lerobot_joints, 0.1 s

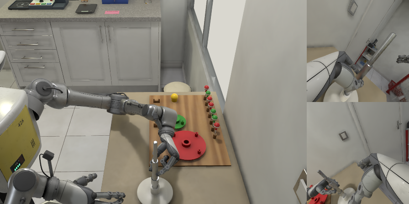R joints 56 65 -20 143 -127 87 -50, 509 -122 258, 43 73 -53, 85 -52 -2, 104, tips 9 -10 133, 25 112 135, 7 113 135, -11 113 131. L joints 44 41 -24 104 99 -59 41, 629 50 143, -45 -79 -43, -87 49 1, 8, tips 16 -33 134, 17 -65 135, 7 -49 67, -11 -47 60. Torso joints 652. Base. Camera 752 -586 986, -16 76 -62, 98 20 0
{"right_j1.pos": 55.7, "right_j2.pos": 64.9, "right_j3.pos": -19.9, "right_j4.pos": 143.3, "right_j5.pos": -127.1, "right_j6.pos": 87.2, "right_j7.pos": -50.4, "right_grip.pos": 100, "right_thumb_x.pos": 8.8, "right_thumb_y.pos": -10.0, "right_thumb_z.pos": 133.1, "right_index_x.pos": 24.9, "right_index_y.pos": 112.2, "right_index_z.pos": 134.9, "right_middle_x.pos": 6.5, "right_middle_y.pos": 112.7, "right_middle_z.pos": 135.3, "right_ring_x.pos": -11.4, "right_ring_y.pos": 113.1, "right_ring_z.pos": 131.3, "left_j1.pos": 43.9, "left_j2.pos": 41.2, "left_j3.pos": -24.3, "left_j4.pos": 104.4, "left_j5.pos": 98.6, "left_j6.pos": -58.8, "left_j7.pos": 41.4, "left_grip.pos": 7, "left_thumb_x.pos": 15.7, "left_thumb_y.pos": -33.3, "left_thumb_z.pos": 133.8, "left_index_x.pos": 16.7, "left_index_y.pos": -65.4, "left_index_z.pos": 135.2, "left_middle_x.pos": 7.4, "left_middle_y.pos": -48.6, "left_middle_z.pos": 67.3, "left_ring_x.pos": -10.8, "left_ring_y.pos": -46.9, "left_ring_z.pos": 60.2, "t1.pos": 651.8, "forward.pos": 0.0, "left.pos": 0.0, "turn_left.pos": 0.0}

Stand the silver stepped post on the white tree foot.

{"right_j1.pos": 55.7, "right_j2.pos": 64.9, "right_j3.pos": -19.9, "right_j4.pos": 143.3, "right_j5.pos": -127.1, "right_j6.pos": 87.2, "right_j7.pos": -50.4, "right_grip.pos": 100, "right_thumb_x.pos": 8.8, "right_thumb_y.pos": -9.9, "right_thumb_z.pos": 133.1, "right_index_x.pos": 24.9, "right_index_y.pos": 112.2, "right_index_z.pos": 134.9, "right_middle_x.pos": 6.5, "right_middle_y.pos": 112.7, "right_middle_z.pos": 135.4, "right_ring_x.pos": -11.4, "right_ring_y.pos": 113.0, "right_ring_z.pos": 131.4, "left_j1.pos": 43.3, "left_j2.pos": 41.0, "left_j3.pos": -24.4, "left_j4.pos": 104.1, "left_j5.pos": 98.5, "left_j6.pos": -58.6, "left_j7.pos": 40.6, "left_grip.pos": 0, "left_thumb_x.pos": 17.6, "left_thumb_y.pos": -48.8, "left_thumb_z.pos": 129.0, "left_index_x.pos": 18.8, "left_index_y.pos": -51.2, "left_index_z.pos": 130.6, "left_middle_x.pos": 7.4, "left_middle_y.pos": -48.6, "left_middle_z.pos": 67.2, "left_ring_x.pos": -10.8, "left_ring_y.pos": -47.0, "left_ring_z.pos": 60.2, "t1.pos": 651.8, "forward.pos": 0.0, "left.pos": 0.1, "turn_left.pos": 0.0}
